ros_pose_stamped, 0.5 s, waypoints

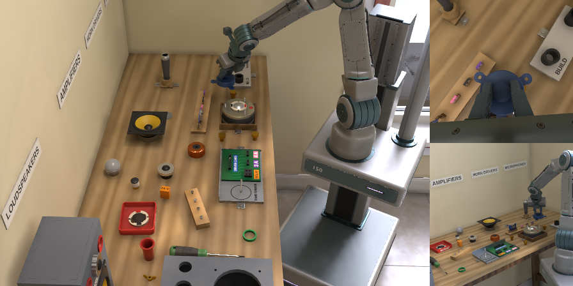R 62 -493 125, -20 -45 -87, -91 42 0, 26. Base. Camera 1470 294 1153, -66 -39 -64, -51 86 0
pose: {position: {x: 0.0620, y: -0.4925, z: 0.1249}, orientation: {x: 0.523, y: -0.814, z: 0.137, w: 0.214}}
gripper: {position: 0.0261}
base: {forward: 0.0000, left: 0.0000, turn_left: 0.000}

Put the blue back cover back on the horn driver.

pose: {position: {x: 0.1295, y: -0.4042, z: 0.1252}, orientation: {x: 0.519, y: -0.817, z: 0.136, w: 0.211}}
gripper: {position: 0.0167}
base: {forward: 0.0001, left: 0.0000, turn_left: 0.000}
